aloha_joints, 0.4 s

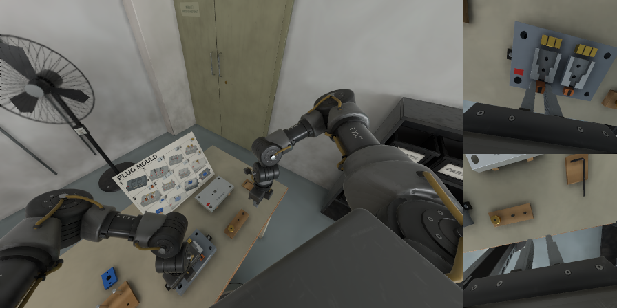R joints 91 44 -123 126 -62 -18 -38, 380 -300 148, 0 0 -100, 42 -91 0, 25. L joints 73 0 -120 115 -70 -28 49, 293 53 68, 0 0 -100, 41 -91 0, 17. Torso joints 870. Base. Camera 124 -38 770, 65 -33 -69, -45 -89 0
[1.277, -0.007, -2.093, 2.012, -1.217, -0.482, 0.856, 0.15, 1.589, 0.772, -2.154, 2.192, -1.083, -0.308, -0.668, 0.23, 0.870, 0.000, 0.000, 0.000]

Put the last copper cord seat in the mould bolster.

[1.256, -0.005, -2.104, 1.988, -1.203, -0.505, 0.831, 0.00, 1.589, 0.771, -2.154, 2.191, -1.082, -0.308, -0.668, 0.23, 0.870, 0.000, 0.000, 0.000]
